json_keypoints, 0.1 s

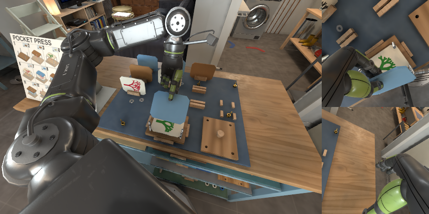R 457 -158 296, 0 0 -100, 100 0 0, 96, tips 15 -12 123, 21 106 124, 4 106 125, -13 107 122, -28 104 102. L 351 208 162, -71 -29 -64, -59 -25 77, 0, tips 15 -39 125, 25 -53 126, 6 -56 125, -10 -42 56, -22 -42 51. Base. Head 38 50. Camera 83 47 482, 50 39 -77, 61 -79 0
{"right": {"points": [457.3, -158.1, 415.9, 399.0, -158.2, 296.0, 515.0, -158.2, 295.7], "thumb": [14.9, -12.0, 123.1], "index": [21.1, 105.6, 124.2], "middle": [3.9, 106.3, 125.3], "ring": [-12.5, 106.7, 121.6], "little": [-28.1, 104.4, 102.2]}, "left": {"points": [436.3, 242.7, 238.5, 344.7, 205.2, 169.9, 356.5, 210.1, 154.4], "thumb": [14.8, -39.4, 125.0], "index": [25.0, -53.1, 126.3], "middle": [5.9, -55.7, 125.2], "ring": [-9.7, -42.5, 56.2], "little": [-21.9, -41.7, 51.4]}, "base": [0.0, 0.0, 0.000], "head": [0.657, 0.878]}

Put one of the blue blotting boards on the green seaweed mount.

{"right": {"points": [457.2, -158.3, 416.0, 398.9, -158.3, 296.1, 514.9, -158.3, 295.8]}, "left": {"points": [433.9, 241.8, 232.2, 343.3, 204.4, 162.2, 354.9, 210.9, 146.8], "thumb": [18.3, -56.4, 118.9], "index": [22.1, -43.4, 122.2], "middle": [5.4, -47.9, 121.4], "ring": [-9.8, -42.2, 56.1], "little": [-21.4, -41.3, 51.7]}, "base": [0.1, -0.1, 0.000]}
